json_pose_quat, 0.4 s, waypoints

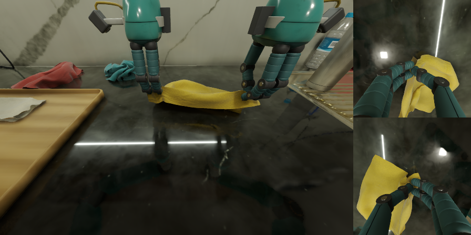R 412 -156 925, 0 -1 -100, -99 -14 0, 0, tips 0 -6 146, 12 6 147, -12 5 147. L 437 51 924, 0 -1 -100, 100 -3 0, 0, tips 0 6 145, 12 -4 146, -12 -4 146. Base. Head 0 42. Camera 192 0 1051, 74 0 -67, 0 -100 0
{"right": {"position": [0.412, -0.156, 0.925], "rotation": [0.002, 0.753, -0.658, 0.004], "gripper": 0.000, "thumb": [0.000, -0.006, 0.146], "index": [0.012, 0.006, 0.147], "middle": [-0.012, 0.005, 0.147]}, "left": {"position": [0.437, 0.051, 0.924], "rotation": [0.002, 0.718, 0.696, -0.002], "gripper": 0.000, "thumb": [0.000, 0.006, 0.145], "index": [0.012, -0.004, 0.146], "middle": [-0.012, -0.004, 0.146]}, "base": [0.000, 0.000, 0.000], "head": [-0.001, 0.734]}

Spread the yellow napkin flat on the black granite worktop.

{"right": {"position": [0.448, -0.148, 0.977], "rotation": [0.002, 0.742, -0.670, 0.004], "thumb": [0.000, 0.018, 0.133], "index": [0.012, -0.013, 0.138], "middle": [-0.012, -0.012, 0.138]}, "left": {"position": [0.465, 0.064, 0.976], "rotation": [0.002, 0.715, 0.699, -0.002], "thumb": [0.000, -0.015, 0.133], "index": [0.012, 0.011, 0.139], "middle": [-0.012, 0.012, 0.139]}}
